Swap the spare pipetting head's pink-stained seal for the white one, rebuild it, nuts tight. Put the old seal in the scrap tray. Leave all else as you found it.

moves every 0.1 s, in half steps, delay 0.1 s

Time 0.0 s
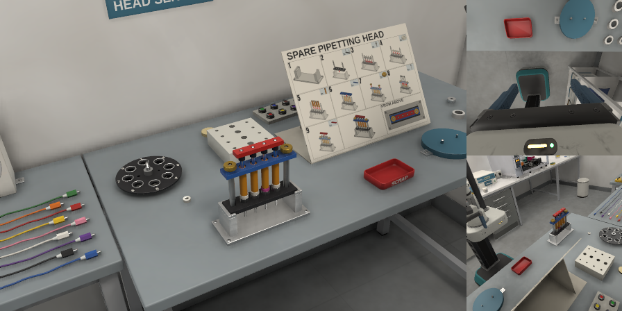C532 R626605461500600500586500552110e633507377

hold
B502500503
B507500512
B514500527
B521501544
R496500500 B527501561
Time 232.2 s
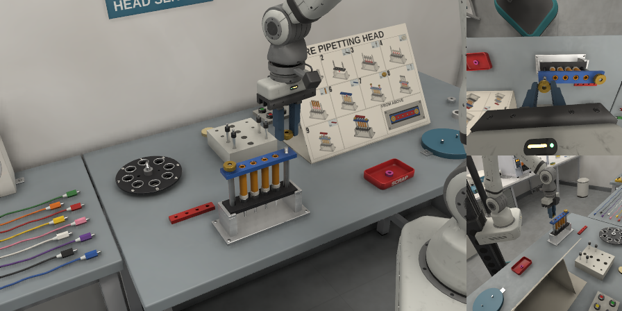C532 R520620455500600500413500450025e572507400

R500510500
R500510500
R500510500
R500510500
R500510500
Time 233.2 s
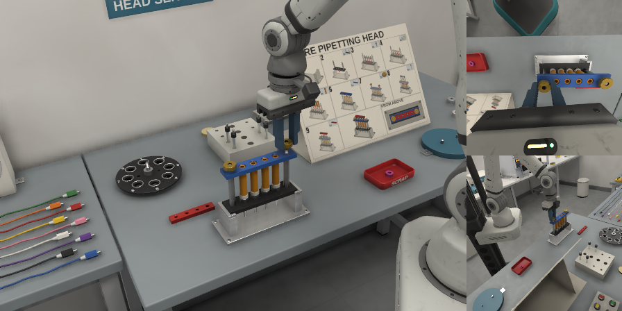C532 R520625455500600500413500450025e569508402

R500506500
R502504499
R502504499
hold
R500502500
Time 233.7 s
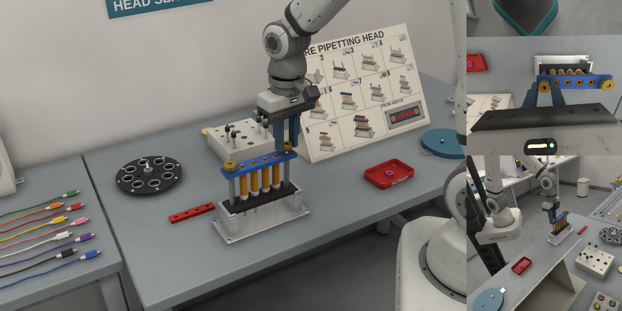C532 R520626455500600500413500450025e569508403

hold
hold
hold
R500498500500546500500
R500498500500592500500
R500498500500618500500
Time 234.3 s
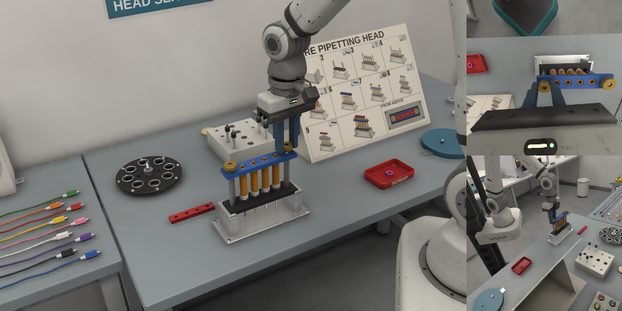C532 R520627455500600500409500459025e569508403

R500498500500618500500
R500498500500620500500
R500498500500620500500
R500498500500620500500
R500498500500620500500
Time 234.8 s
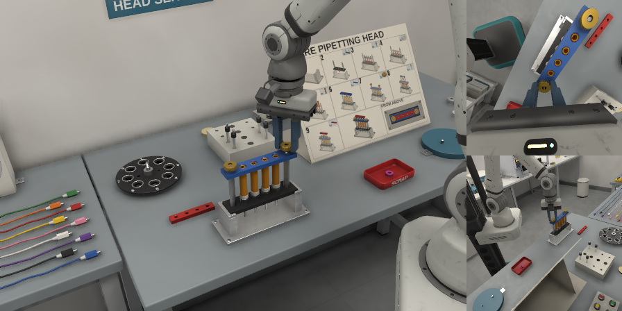C532 R520627455500600500418501557025e569508403

R500498500500622500500
R500498500500622500500
R500498500500620500500
R500498500500620500500
R500498500500620500500
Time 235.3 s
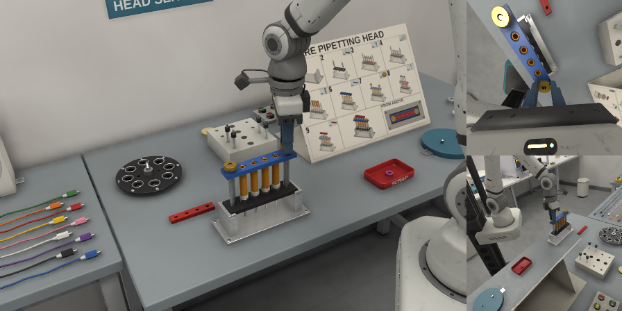C532 R520627455500600500507500600025e569508403

R500498500500620500500
R500500500500620500500
R500500500500620500500
R500500500500620500500
R500500500500620500500
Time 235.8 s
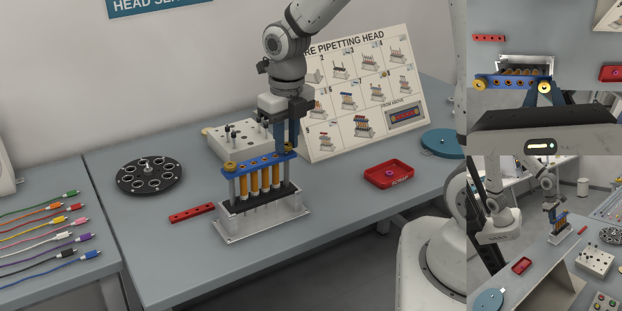C532 R520627455500600500590500545025e568508403

R500500500500620500500
R500500500500620500500
R500500500500620500500
R500500500500620500500
R500500500500622500500
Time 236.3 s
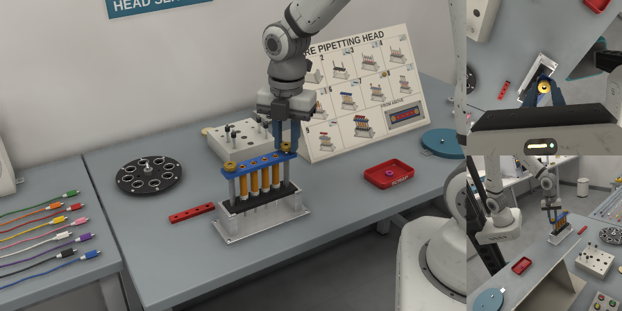C532 R520627455500600500584500446025e568508403

R500500500500622500500
R500500500500620500500
R502500499500620500500
R502500499500620500500
R502500499500614500510
